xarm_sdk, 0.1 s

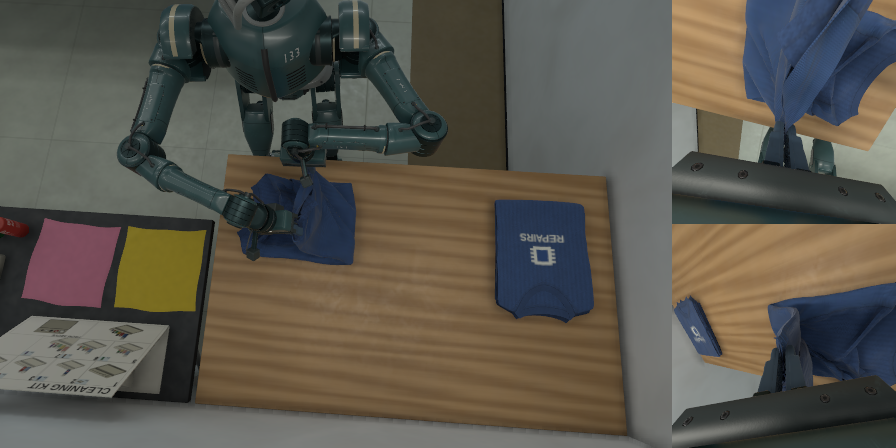R 517 54 993, 5 49 -87, -7 -87 -49, 7. L 339 89 977, 1 8 -100, -8 -99 -8, 4. Base. Camera 729 165 2018, -22 -1 -98, 2 100 -1
right.set_servo_cartesian([517.2, 54.5, 992.9, -150.6, -0.4, -5.0])
right.set_gripper_position(51)
left.set_servo_cartesian([339.0, 89.1, 977.4, -175.4, 0.0, -4.7])
left.set_gripper_position(29)
base.move(0.0, 0.0, 0.0)

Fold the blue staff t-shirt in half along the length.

right.set_servo_cartesian([515.9, 34.8, 974.0, -150.2, -0.4, -5.0])
left.set_servo_cartesian([336.6, 69.7, 959.5, -171.0, -0.3, -4.9])
left.set_gripper_position(0)
